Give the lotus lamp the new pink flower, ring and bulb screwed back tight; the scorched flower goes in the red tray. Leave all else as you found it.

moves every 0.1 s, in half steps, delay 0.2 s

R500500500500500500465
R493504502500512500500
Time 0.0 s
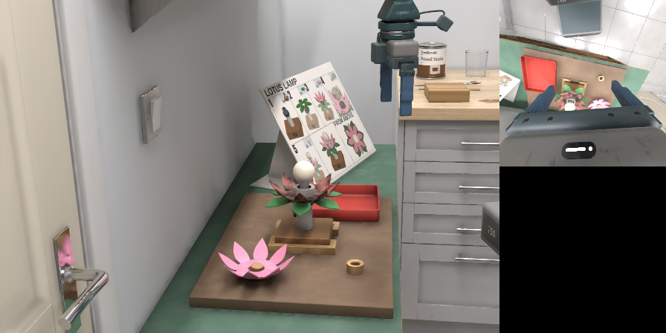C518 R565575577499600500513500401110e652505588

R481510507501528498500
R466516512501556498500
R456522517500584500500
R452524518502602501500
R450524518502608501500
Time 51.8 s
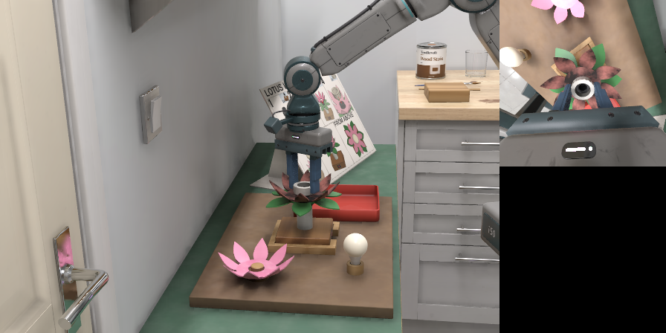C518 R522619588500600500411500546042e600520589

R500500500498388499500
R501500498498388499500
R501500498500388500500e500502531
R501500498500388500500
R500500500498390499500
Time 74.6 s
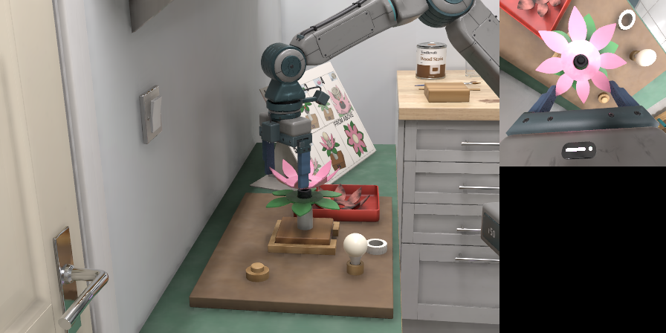C518 R513612582499600500558500419100e594529609

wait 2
R500506500
R498512499
R498518499
R500518500
R500518500
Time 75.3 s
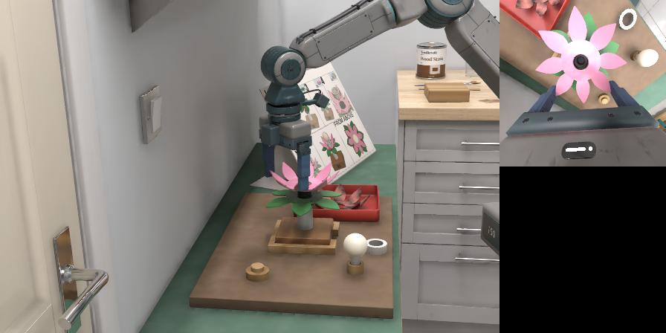C518 R513614582500600500558500419100e593529609

R500516500
R500516500
R499514502
hold
hold
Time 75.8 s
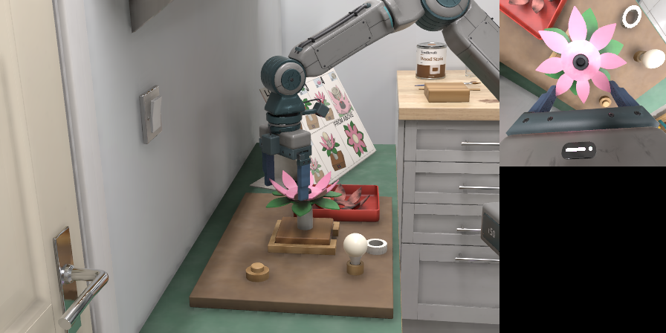C518 R513618582499600500558501419100e591531610

hold
R500500500498500499510
hold
R502500501500500500500
hold
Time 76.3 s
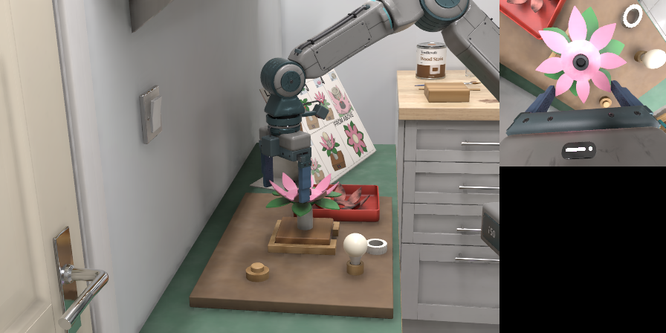C518 R513619582500600499558500419110e591531610

R501494498
R500482500
R511464499500500500496
R533448494500502500500
R559452489500510500496
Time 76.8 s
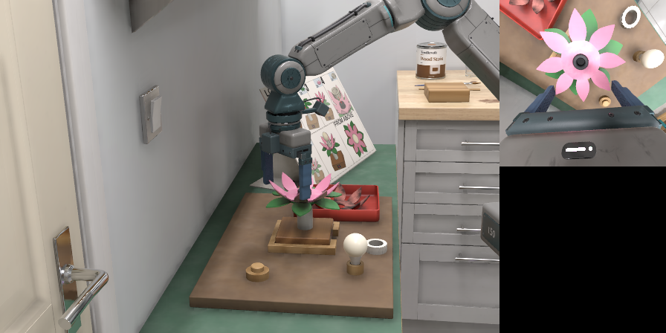C518 R513615582500600500558500419105e593529609

R583472485500520500500
R597492485500532500496e579446482
R602498482500544500500e583448475
R602500482501556498496
R602500482501562498500
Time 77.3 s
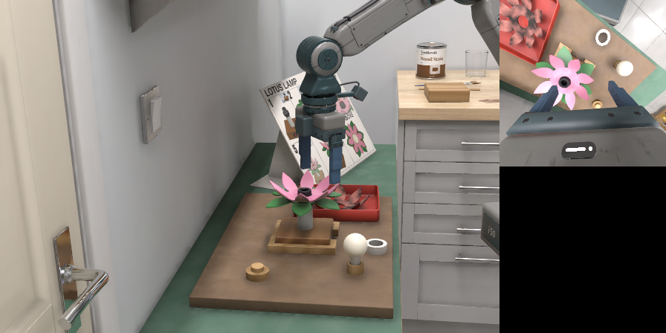C518 R532609578499600500542500409097e608518606

R592518483498558499496
R574546487498548499500
R548572492501536498496
R519586497501524498500
R504582499500514500496
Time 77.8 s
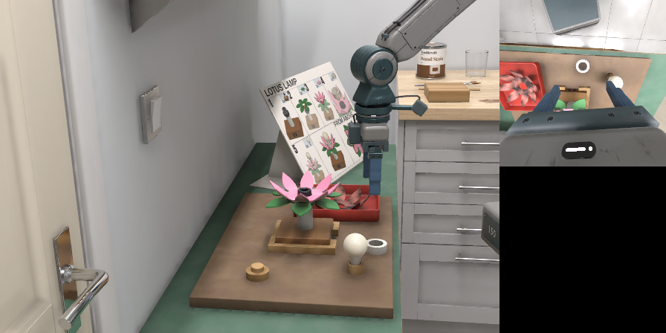C518 R556617574499600500491500400085e626509596

R500570500
R502550499500500500496
R500532500
R500518500500500500496
hold
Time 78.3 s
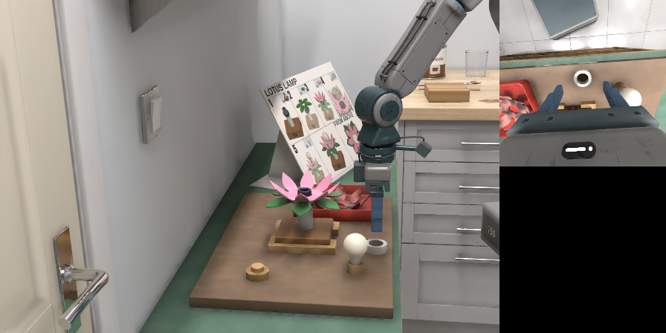C518 R557634574500600500485500401077e615513599

R500500500500500500496
hold
R499500502500500500496
hold
R500500500
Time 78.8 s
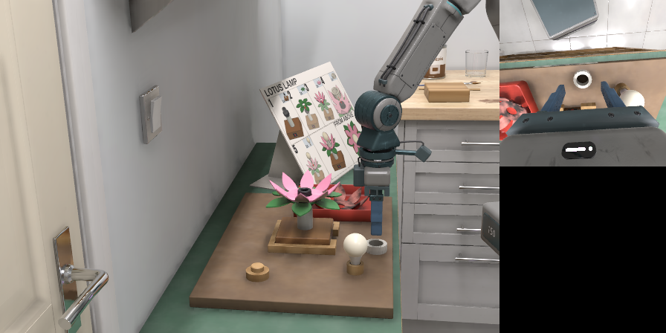C518 R557635574500600500485500401065e614514599

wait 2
R500514500
R499530502
R500544500e466518512
R500548500
R500540500
